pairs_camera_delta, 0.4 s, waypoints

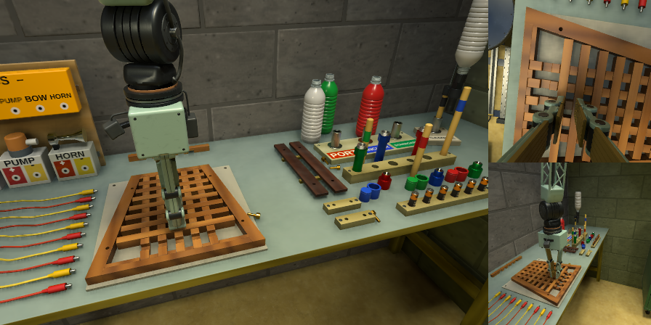R -139 104 587, 2 87 50, -27 -48 84, 20. Base. Camera 429, -2 -87 -50

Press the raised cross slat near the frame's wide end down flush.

position x=-10 y=-38 z=+20 rotation rx=+0.5 ry=+0.0 rz=+0.0 grip=+6 | base forward=+0 left=+0 turn_left=+0.0
